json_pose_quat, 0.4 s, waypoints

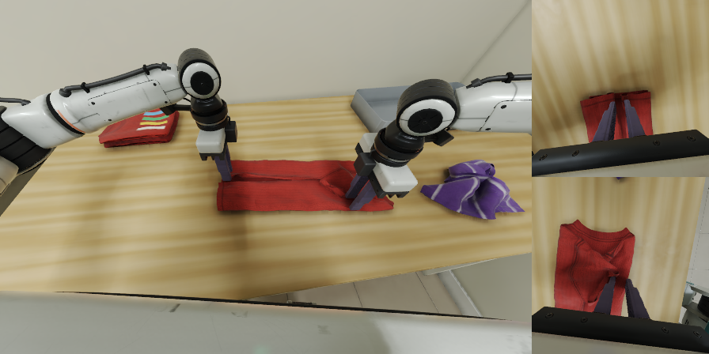R 388 -208 33, 0 0 -100, -100 -8 0, 24. L 454 128 43, 0 -1 -100, 100 7 0, 20. Base. Head 3 53. Camera 144 4 437, 60 3 -80, 5 -100 0
{"right": {"position": [0.388, -0.208, 0.033], "rotation": [0.000, 0.736, -0.677, 0.001], "gripper": 0.024}, "left": {"position": [0.454, 0.128, 0.043], "rotation": [0.002, 0.682, 0.731, -0.002], "gripper": 0.020}, "base": [0.000, 0.000, 0.000], "head": [0.052, 0.920]}

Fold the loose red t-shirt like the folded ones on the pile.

{"right": {"position": [0.378, -0.209, 0.095], "rotation": [0.001, 0.736, -0.677, 0.000]}, "left": {"position": [0.454, 0.128, 0.089], "rotation": [0.001, 0.682, 0.731, -0.003]}, "head": [0.053, 0.919]}
